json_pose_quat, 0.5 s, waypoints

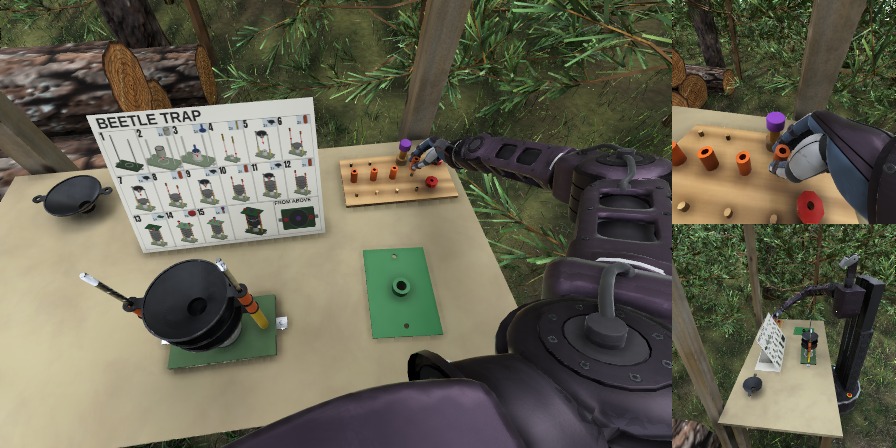R 559 -424 59, 28 49 -83, 87 -49 0, 12, tips 13 26 105, 20 49 106, 5 52 106, -8 34 55, -18 33 50. Base. Camera 116 -30 632, 51 -20 -84, -37 -93 0
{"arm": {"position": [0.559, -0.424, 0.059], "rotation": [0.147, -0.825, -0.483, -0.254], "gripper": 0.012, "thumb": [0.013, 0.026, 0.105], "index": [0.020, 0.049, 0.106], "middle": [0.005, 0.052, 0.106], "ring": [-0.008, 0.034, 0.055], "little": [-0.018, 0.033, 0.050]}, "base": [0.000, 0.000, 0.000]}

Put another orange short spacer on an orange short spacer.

{"arm": {"position": [0.512, -0.331, 0.140], "rotation": [0.178, -0.741, -0.608, -0.222], "gripper": 0.000, "thumb": [0.013, 0.038, 0.102], "index": [0.019, 0.044, 0.103], "middle": [0.005, 0.046, 0.103], "ring": [-0.008, 0.034, 0.051], "little": [-0.017, 0.033, 0.047]}}
